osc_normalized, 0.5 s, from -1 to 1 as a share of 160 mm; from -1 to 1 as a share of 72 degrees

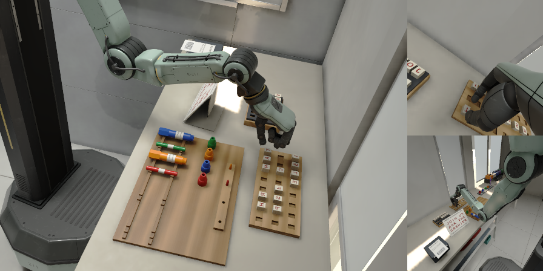R 723 -2 61, 0 1 -100, 99 13 0, 9, tips 19 36 149, 21 76 150, 8 52 90, -13 48 80. Base. Camera 767 -869 805, -20 72 -67, 93 36 11

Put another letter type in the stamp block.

[0.000, -0.008, -0.057, -0.002, 0.006, 0.002, 0.84, 0.000, 0.000, 0.000, 0.000, 0.000, 0.000, 0.000, 0.000, 0.000, 0.000, 0.000, 0.000, 0.000, 0.000, 0.000]
